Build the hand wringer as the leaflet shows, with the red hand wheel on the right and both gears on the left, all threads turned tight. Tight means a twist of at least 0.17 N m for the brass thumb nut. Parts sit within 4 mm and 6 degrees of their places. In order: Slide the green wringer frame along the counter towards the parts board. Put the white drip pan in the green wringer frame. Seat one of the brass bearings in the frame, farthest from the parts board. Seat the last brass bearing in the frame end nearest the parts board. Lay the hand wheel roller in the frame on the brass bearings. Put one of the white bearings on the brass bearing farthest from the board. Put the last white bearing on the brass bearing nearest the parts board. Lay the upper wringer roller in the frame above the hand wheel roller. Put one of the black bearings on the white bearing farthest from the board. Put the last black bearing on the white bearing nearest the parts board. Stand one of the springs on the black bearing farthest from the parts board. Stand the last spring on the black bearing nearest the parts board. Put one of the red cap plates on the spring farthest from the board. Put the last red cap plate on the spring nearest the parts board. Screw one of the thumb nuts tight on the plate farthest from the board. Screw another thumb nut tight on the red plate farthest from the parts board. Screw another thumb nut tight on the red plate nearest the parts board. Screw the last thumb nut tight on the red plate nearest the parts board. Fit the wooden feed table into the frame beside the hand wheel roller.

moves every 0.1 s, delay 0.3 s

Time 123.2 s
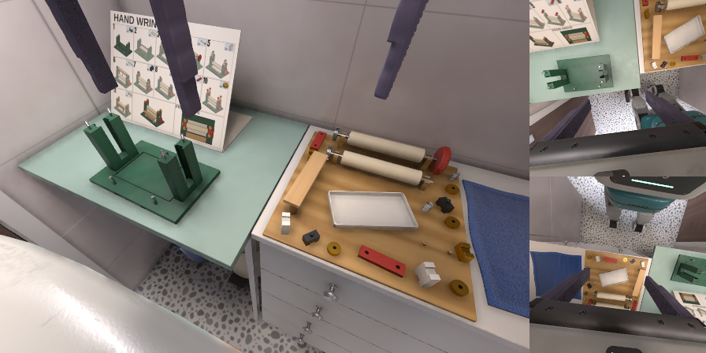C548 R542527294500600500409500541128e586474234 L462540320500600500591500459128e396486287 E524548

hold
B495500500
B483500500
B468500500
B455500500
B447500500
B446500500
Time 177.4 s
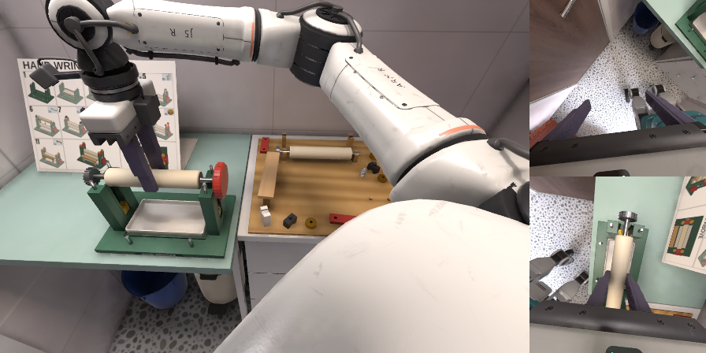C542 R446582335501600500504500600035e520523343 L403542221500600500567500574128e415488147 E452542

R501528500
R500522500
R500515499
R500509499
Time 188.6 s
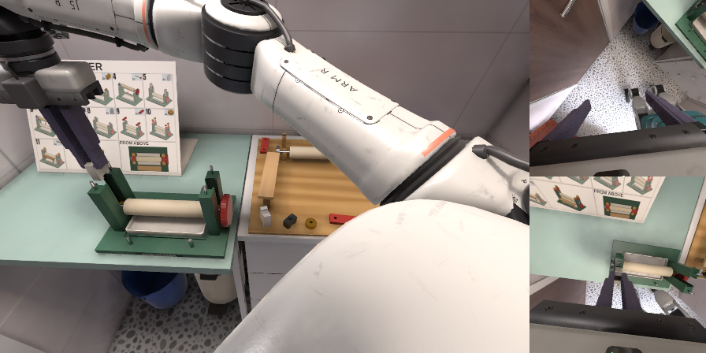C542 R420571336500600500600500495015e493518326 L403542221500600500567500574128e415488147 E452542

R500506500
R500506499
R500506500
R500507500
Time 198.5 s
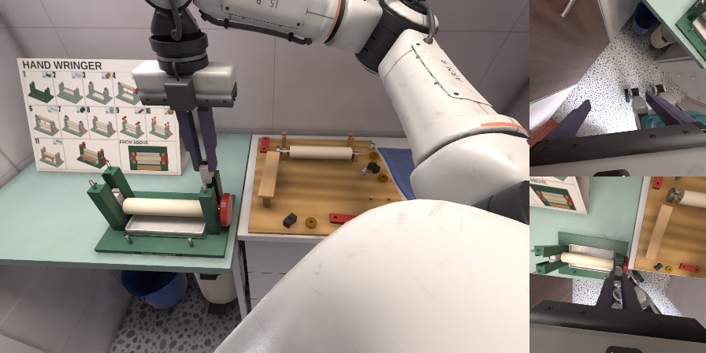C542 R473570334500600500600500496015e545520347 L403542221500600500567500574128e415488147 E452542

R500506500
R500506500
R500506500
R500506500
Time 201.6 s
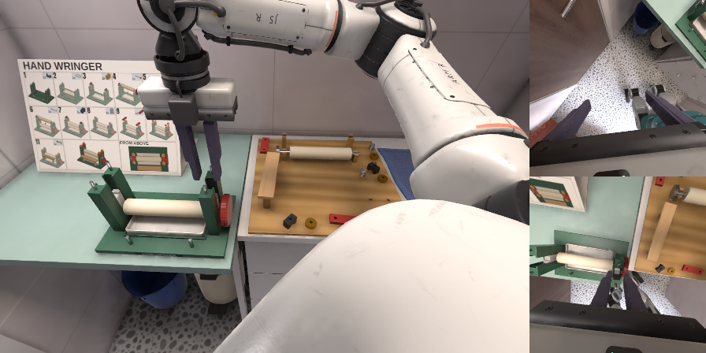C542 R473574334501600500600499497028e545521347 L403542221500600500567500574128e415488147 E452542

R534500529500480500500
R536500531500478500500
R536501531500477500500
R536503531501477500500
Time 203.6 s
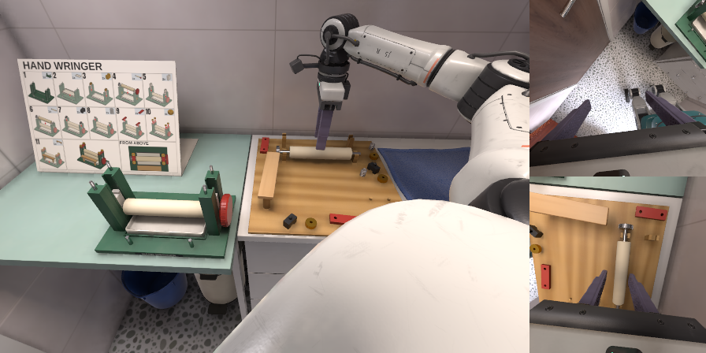C542 R539595392500600499507501600050e587536336 L403542221500600500567500574128e415488147 E452542

hold
hold
R500500500500499500500
hold
hold
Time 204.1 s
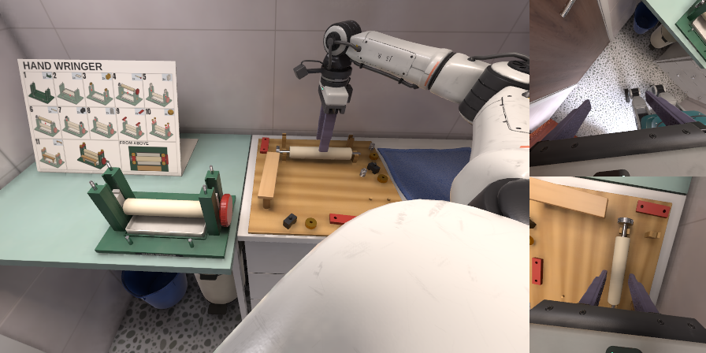C542 R540597393500600500504500600050e588537336 L403542221500600500567500574128e415488147 E452542

R500507500
R500515500
R500519500
R499519500500499500500
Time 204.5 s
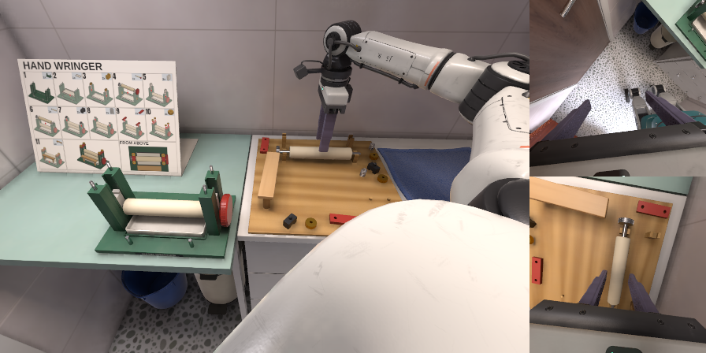C542 R540598393500600500503500600050e588537336 L403542221500600500567500574128e415488147 E452542

R499515500
R500510500500500500500
R500505500
hold
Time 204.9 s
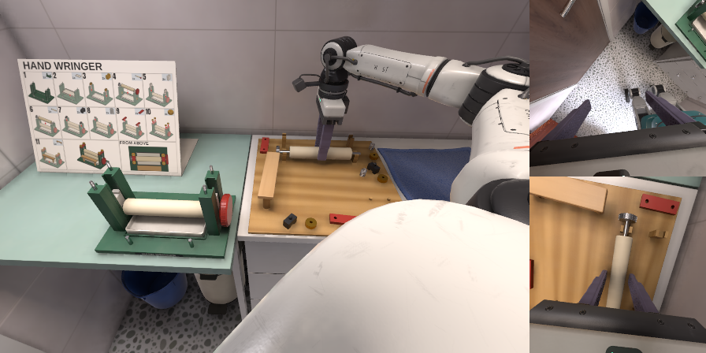C542 R540606393500600500503500600050e588538336 L403542221500600500567500574128e415488147 E452542

hold
R500499500500500500474
hold
hold
hold
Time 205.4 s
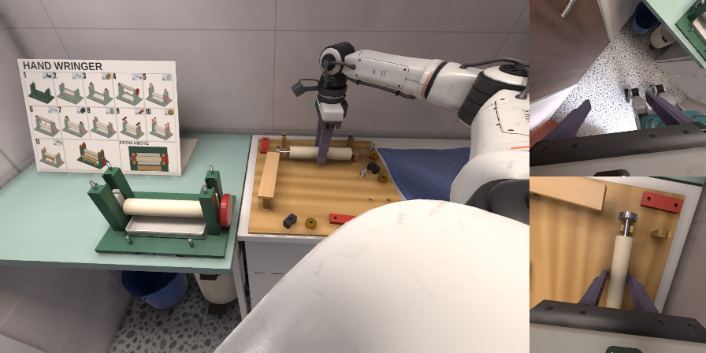C542 R540608393500600500503500600050e588538336 L403542221500600500567500574128e415488147 E452542

hold
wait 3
R500491500
R498482499
R489475493
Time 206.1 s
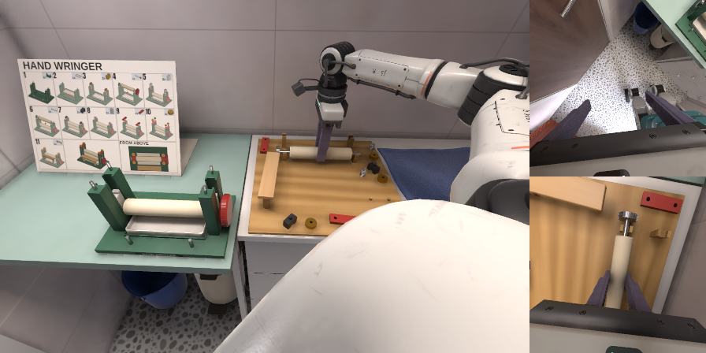C542 R540607393500600500503500600035e588538336 L403542221500600500567500574128e415488147 E452542

R479471487
R470470482
R464471478
R461472476
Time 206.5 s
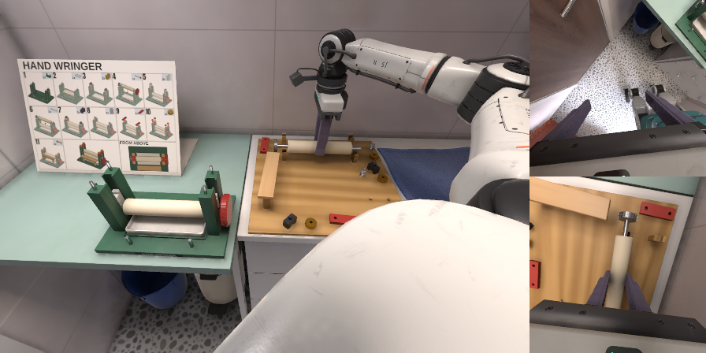C542 R537600391500600500503500600035e587537336 L403542221500600500567500574128e415488147 E452542

R460472475
R460472476
R461473476
R460475475e474488510
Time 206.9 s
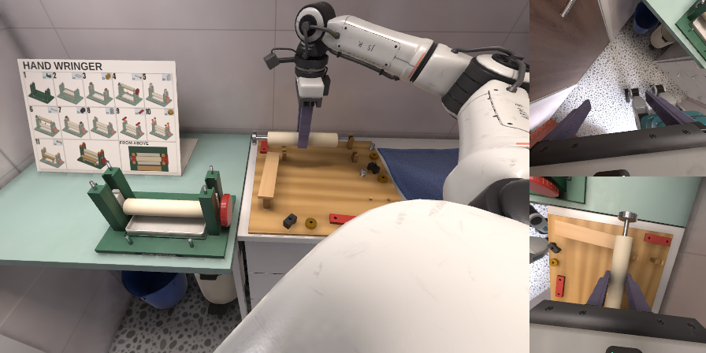C542 R521587382501600500503500600035e582536339 L403542221500600500567500574128e415488147 E452542

R459477474
R457479474
R456482473
R456486473
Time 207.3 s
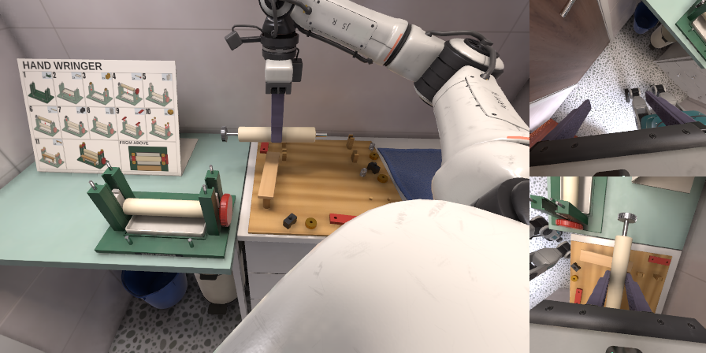C542 R504576371501600500503500600035e572532344 L403542221500600500567500574128e415488147 E452542

R456489473500500501500e467483503
R455492473e465482501
R455494472
R455498472
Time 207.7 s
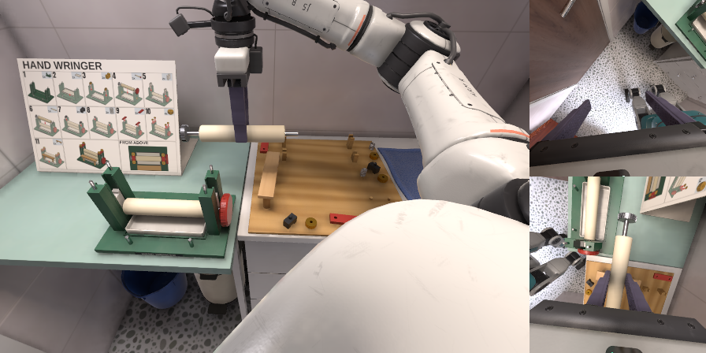C542 R485569359501600500503500600035e556527347 L403542221500600500567500574128e415488147 E452542

R454499472
R455499472
R457501473
R465508478
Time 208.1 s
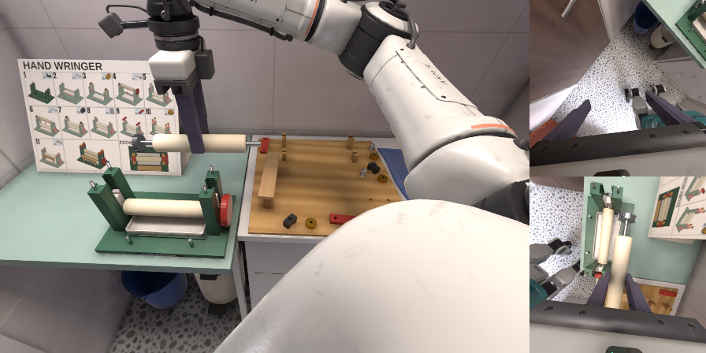C542 R466567347501600500503500600035e539522347 L403542221500600500567500574128e415488147 E452542

R475515485
R487518492
R495516497
R499510500
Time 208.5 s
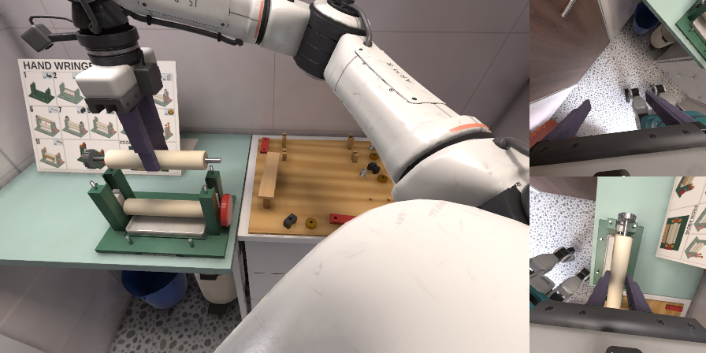C542 R449570336501600500503500600035e522520343 L404542221500600500567500574128e415488148 E452542

hold
hold
hold
hold
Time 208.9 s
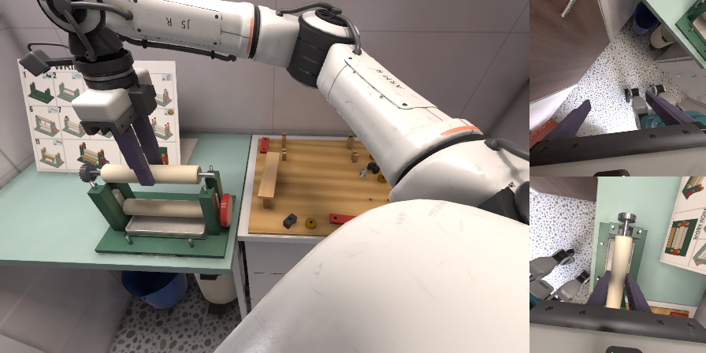C542 R446576335500600500503500600035e519523343 L403542221500600500567500574128e415488147 E452542

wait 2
R500507500500501500500
R501515500500502500500
R501524501
R500527501e502508502
R500524500
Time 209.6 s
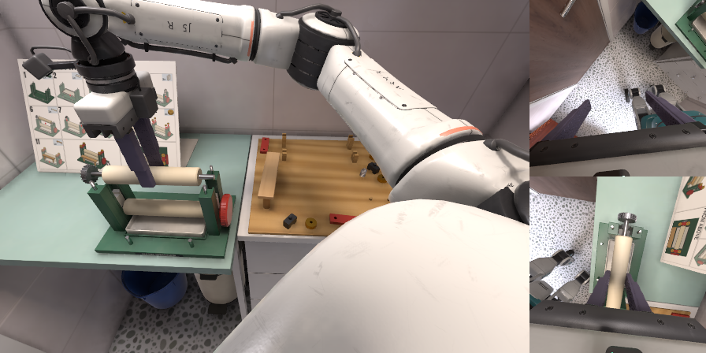C542 R446578335500600500504500600035e519524343 L403542221500600500567500574128e415488147 E452542

R500517499
R500511500
R500506500
R500503500
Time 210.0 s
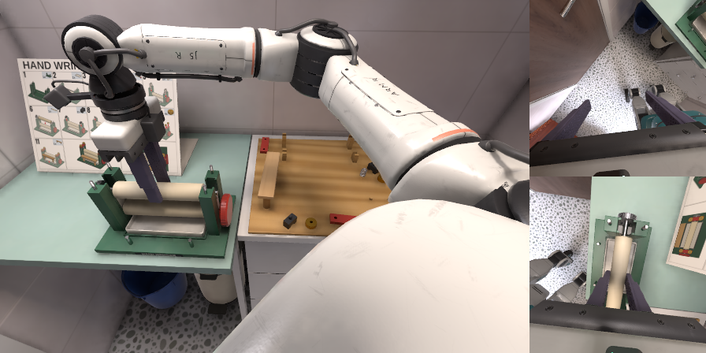C542 R446588335500600500505500600035e520528344 L403542221500600500567500574128e415488147 E452542

hold
hold
R501501500500500499513
hold
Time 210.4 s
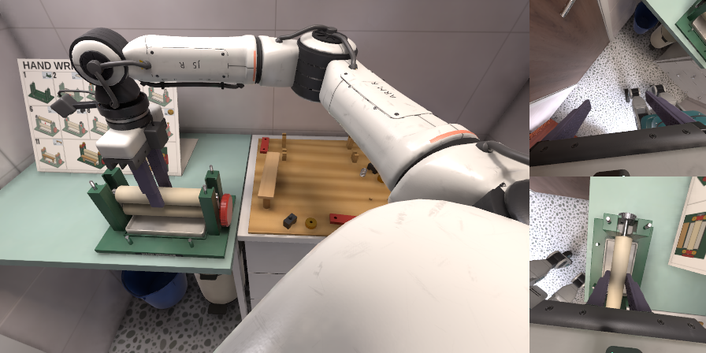C542 R446591335499600500505500600035e521529345 L403542221500600500567500574128e415488147 E452542

hold
hold
hold
hold
R500490500
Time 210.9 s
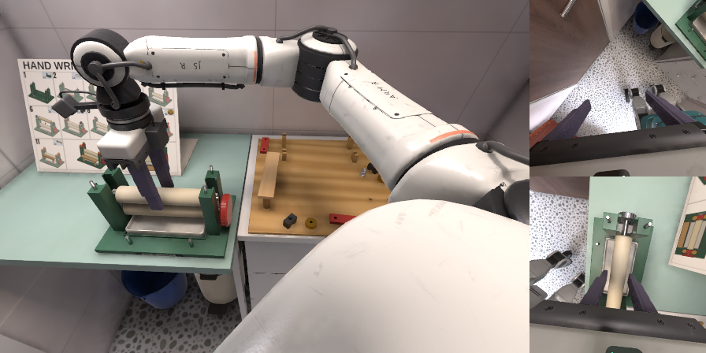C542 R447591335500600500505500600048e521529345 L403542221500600500567500574128e415488147 E452542

R500479500
R502465499500499500500
R506456500500498500484
R516456500500495500500
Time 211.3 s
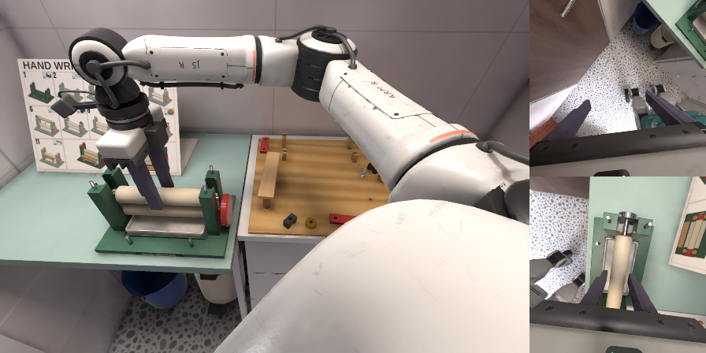C542 R447590335500600500505500600048e521529344 L403542221500600500567500574128e415488147 E452542

R528463499500491500500e524480502
R542476499500487500500e537482504
R551490499500485499500
R554502498499483499500
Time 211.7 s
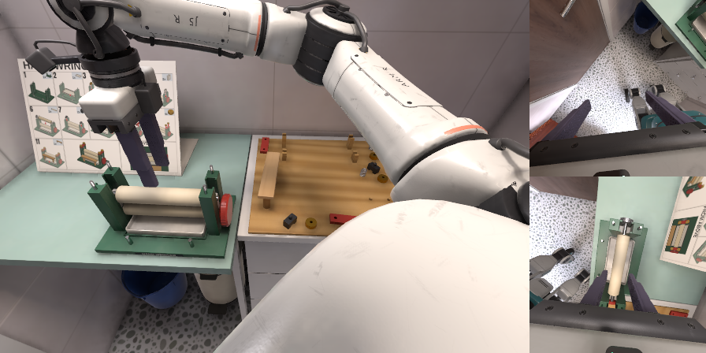C542 R450573335500600500501500600044e523522344 L403542221500600500567500574128e415488148 E452542

R554510498499482499500
R552518498499481499500
R550524498499481499500
R546531499499482499500
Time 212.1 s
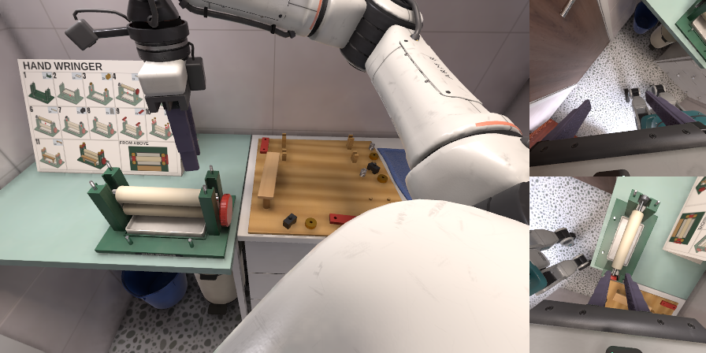C542 R470567334499600501479499598032e542519346 L403542221500600500567500574128e415488147 E452542

R543535499500483499500
R542537499500483499500
R540536498500483499500
R536534498500485499500
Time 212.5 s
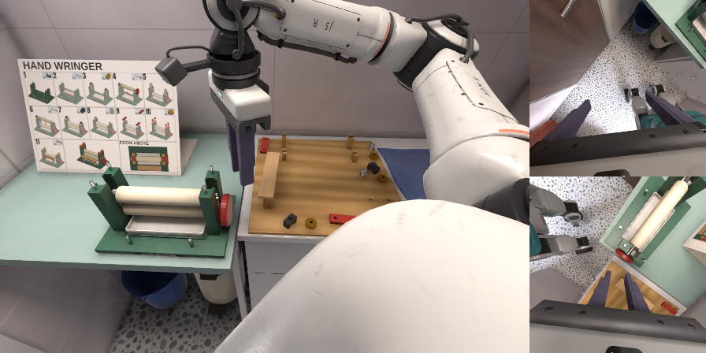C542 R492577334499600500453500588032e564527346 L403542221500600500567500574128e415488147 E452542

R530531499500488500500
R518525500499493500500
R508520500499497499500
R502511500500499499500
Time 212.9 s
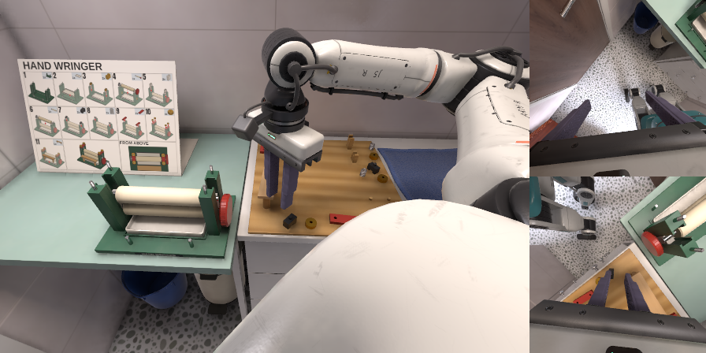C542 R509592333500600501433500574032e583535338 L403542221500600500567500574128e415488147 E452542

R500503500
hold
hold
hold
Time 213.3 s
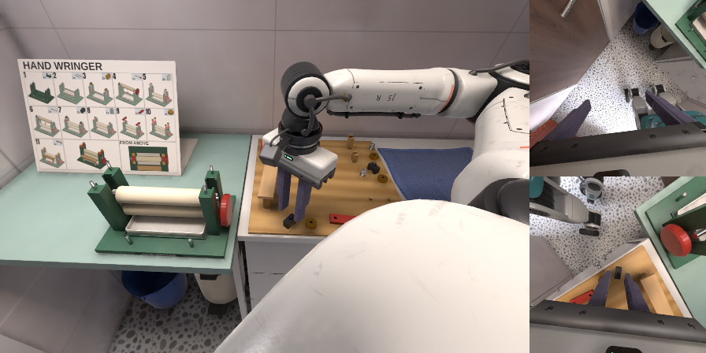C542 R514601333500600500427500569032e589537335 L403542221500600500567500574128e415488147 E452542

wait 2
R500506501
R501511501
R501514501
R500514500
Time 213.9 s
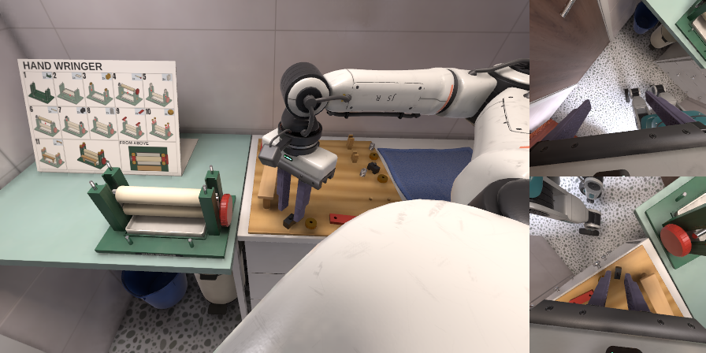C542 R514601334500600500428500569032e588537335 L403542221500600500567500574128e415488147 E452542

R500511500
R500506500
R500503500
hold
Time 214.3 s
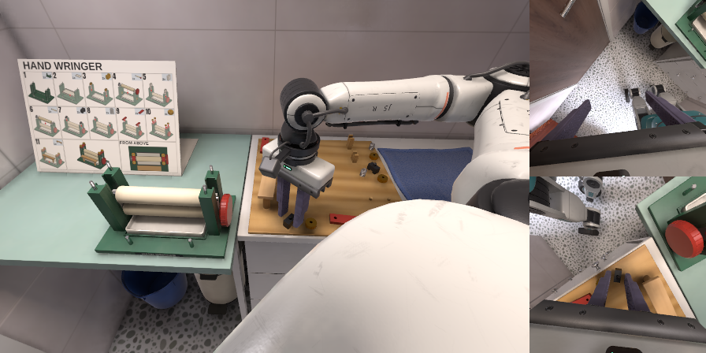C542 R514607334501600500428501569032e589538335 L403542221500600500567500574128e415488147 E452542

hold
R500500500500500500475
hold
hold
hold
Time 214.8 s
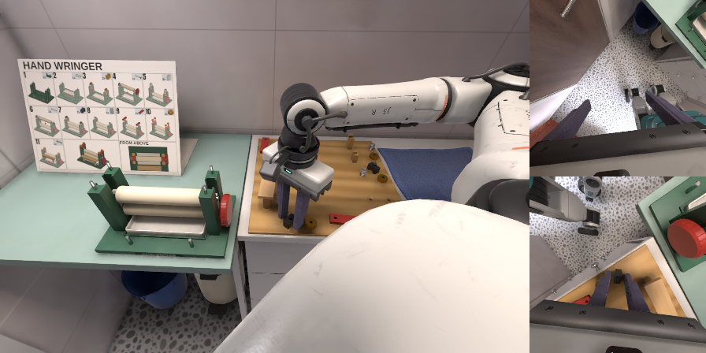C542 R514608334500600500428500569032e589538335 L403542221500600500567500574128e415488147 E452542

hold
hold
hold
hold
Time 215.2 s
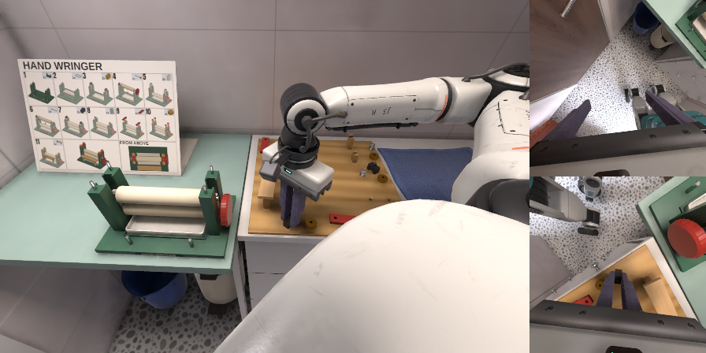C542 R514608334500600500428500569015e589538335 L403542221500600500567500574128e415488147 E452542

R500490500
R499479500
R494467500500498501500
R487459501500497500500
R476457501500495500500
R467460501500492500500e461485520
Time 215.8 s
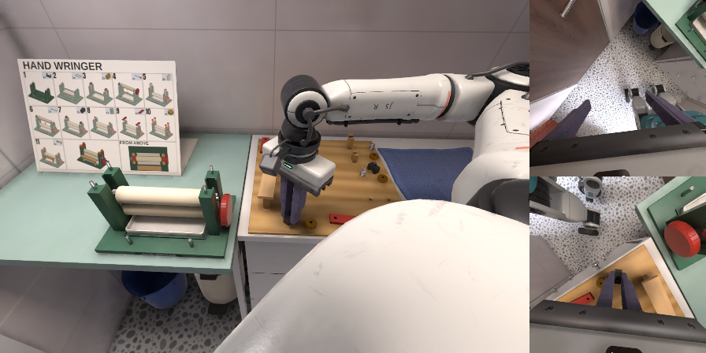C542 R514604334500600500428500569015e589537335 L403542221500600500567500574128e415488147 E452542

R459465501500490500500
R455469501500489500500
R453471501500489500500
R453472502500489500500
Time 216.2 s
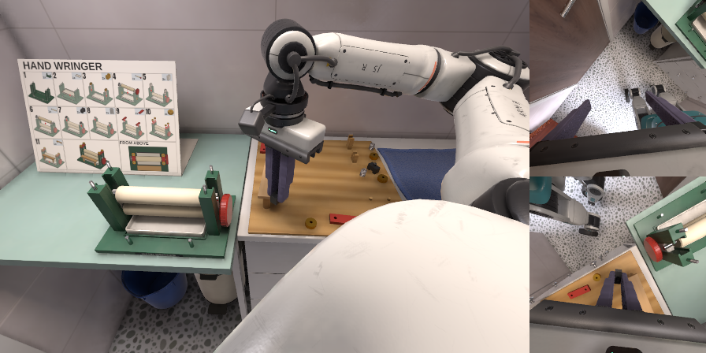C542 R504586334500600500422500563015e578533341 L403542221500600500567500574128e415488147 E452542

R452474502500489500500
R451477501501489501500e453478499
R449481501501489501500e455476495
R448484502501489501500e453481492
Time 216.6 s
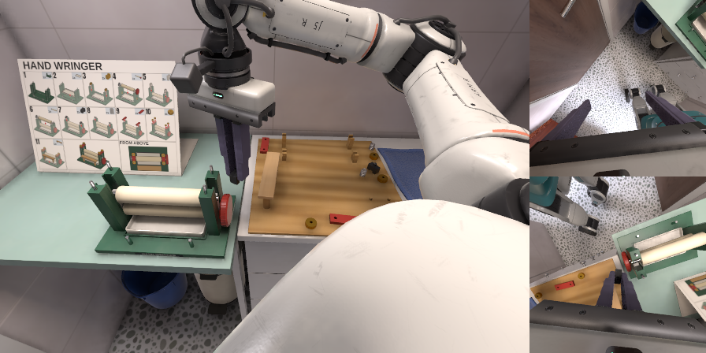C542 R484573334501600499413501549015e555526347 L403542221500600500567500574128e415488147 E452542

R447489503500489501500e450487489
R446493503501489501500
R445497502501489501500
R445500502501489501500
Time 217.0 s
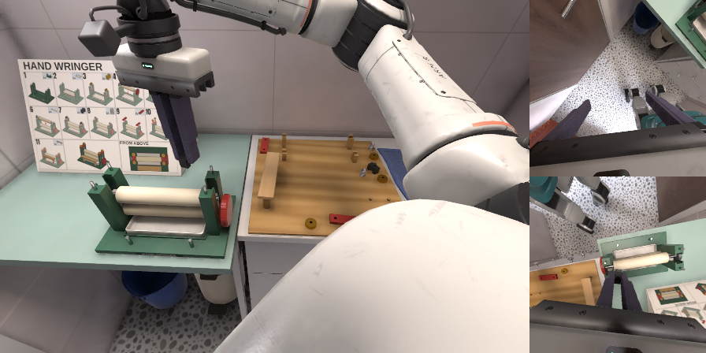C542 R462564335501600499406501534015e533517345 L403542221500600500567500574128e415488148 E452542

R446502503501489502500
R450506503501490502500
R461517503501492501500
R473526503501494501500
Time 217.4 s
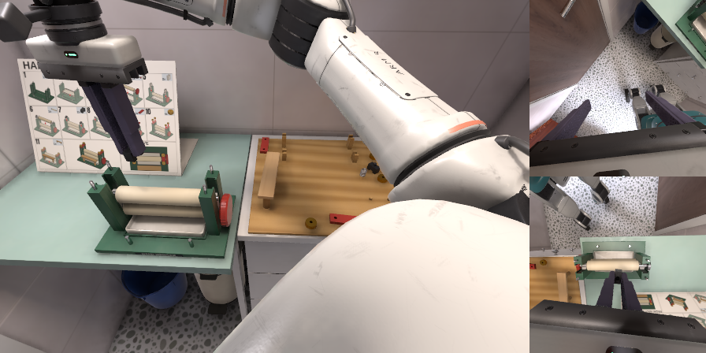C542 R439562335501600499402501518015e510515337 L403542221500600500567500574128e415488148 E452542

R486527503
R495522502
R499512501
R500504501
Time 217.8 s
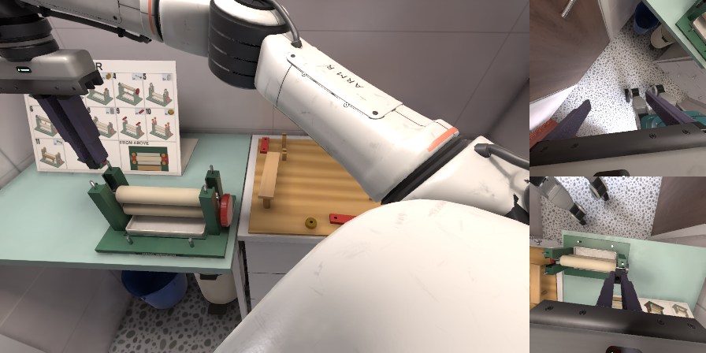C542 R422568335501600499400501505015e494518326 L404542221500600500567500574128e415488148 E452542

hold
hold
hold
hold
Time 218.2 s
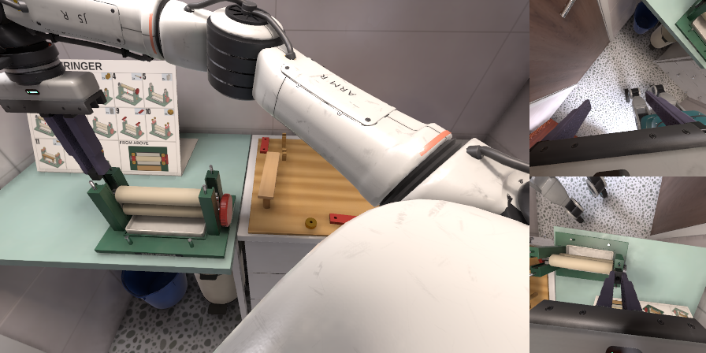C542 R420574336500600500400500505015e494520327 L403542221500600500567500574128e415488147 E452542

hold
R500501500
R500503501
R500505501
R500505501
R500505500
R500505500
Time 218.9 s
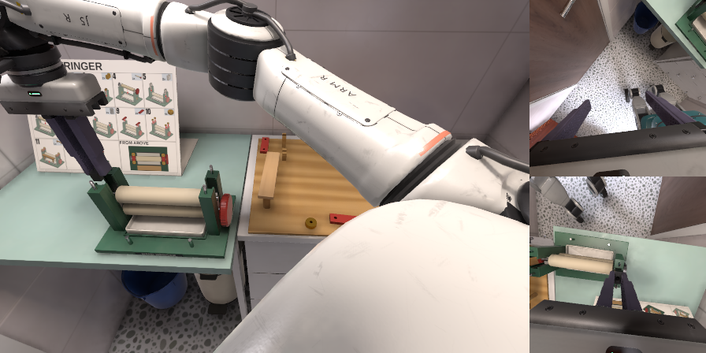C542 R420575336500600500400500505015e494521327 L403542221500600500567500574128e415488147 E452542

R500506500
R500506500
R500506500
R500504500
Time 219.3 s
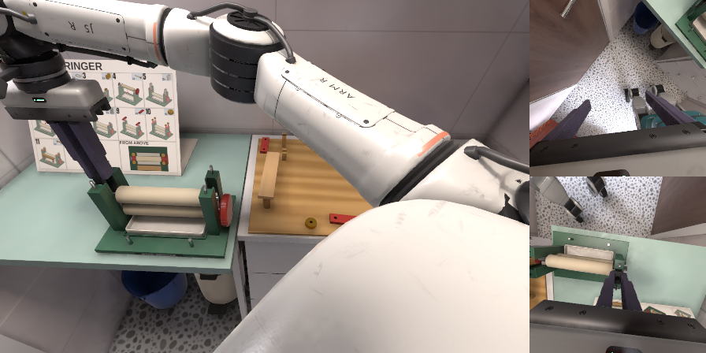C542 R420577336500600500400500505015e494522328 L403542221500600500567500574128e415488147 E452542

hold
hold
R500500500500500500511
hold
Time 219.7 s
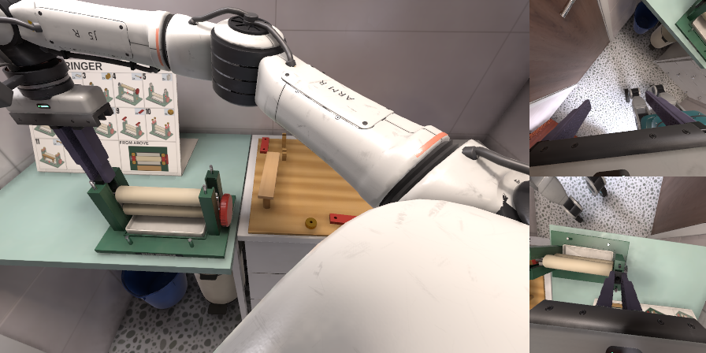C542 R420579336500600500400500505015e494523328 L403542221500600500567500574128e415488147 E452542

hold
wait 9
R500491499
R501481500
R504469501500502500500
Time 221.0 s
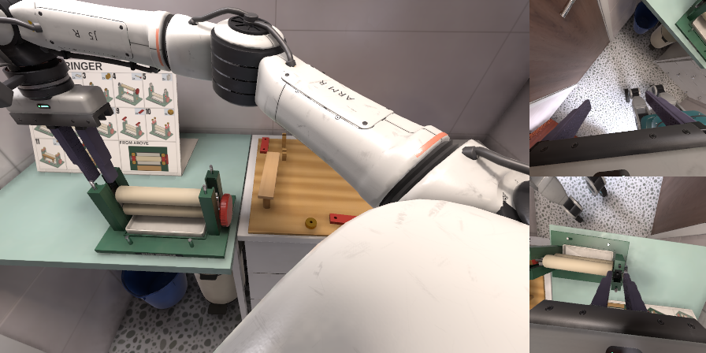C542 R420579336500600500400500505026e494523328 L403542221500600500567500574128e415488147 E452542

R509463502500505500506
R519469505500509500500
R530481508500513500500
R539495511500518500500
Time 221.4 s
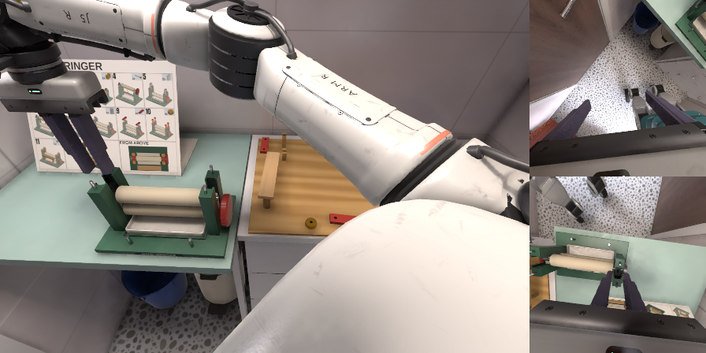C542 R421572336500600500400500506026e494519327 L403542221500600500567500574128e415488147 E452542

R544505513500521499500
R546510513500522499500
R546512512499522499500
R547512512499522500500
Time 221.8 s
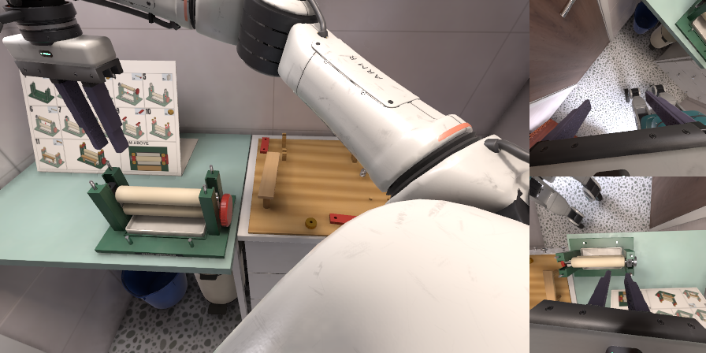C542 R433563340499600500403499525032e505515334 L403542221500600500567500574128e415488147 E452542

R547511513499522500500e547505513
R547511513499522499500
R546511513499522499500
R546512513500522499500
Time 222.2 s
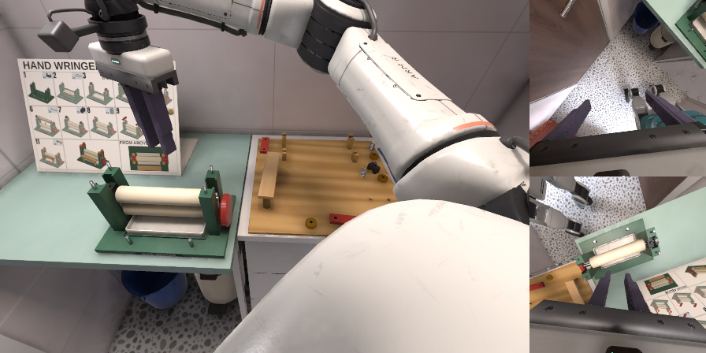C542 R453567345499600501417499555032e526519344 L403542221500600500567500574128e415488147 E452542

R547511513500522499500
R547511513499522499500
R546511512499522499500
R546511512500522500500
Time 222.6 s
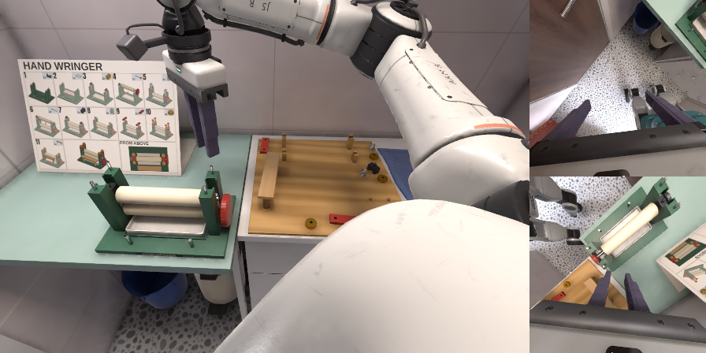C542 R473572351499600501440499580032e546522347 L403542221500600500567500574128e415488147 E452542

R546511513500522500500
R546511513500522499500
R546511513500522499500
R546511513500521499500
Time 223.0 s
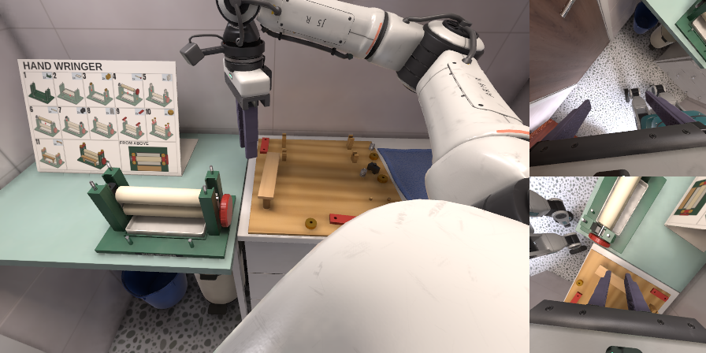C542 R493577357499600500469499595032e566528345 L403542221500600500567500574128e415488147 E452542

R546510513500521500500
R546510512500522500500
R546511512500522499500
R546511513499522499500
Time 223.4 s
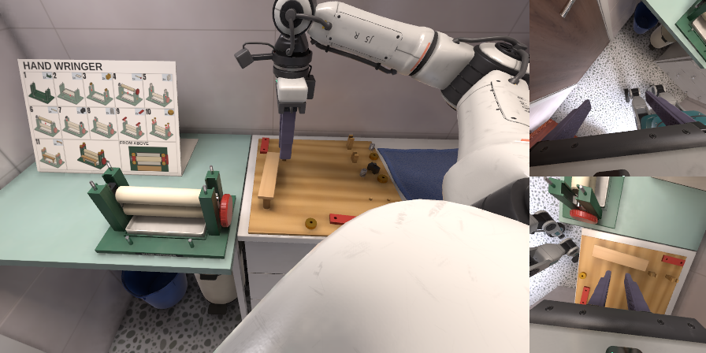C542 R513582363500600501502499600032e582533339 L403542221500600500567500574128e415488147 E452542

R547511513500522500500
R546511513500522500500e521511478
R546511513500522499500e518511480
R546511513500521499500e515510482
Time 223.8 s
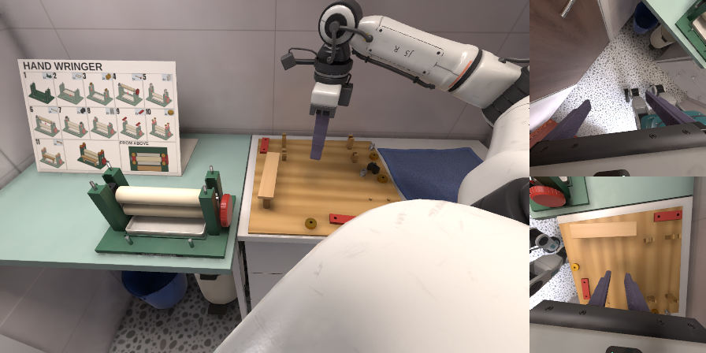C542 R533587368500600500535500594032e595537330 L403542221500600500567500574128e415488147 E452542

R546510513500521499500
R546511512500522500500
R544511512501521500500
R537510510501517499500
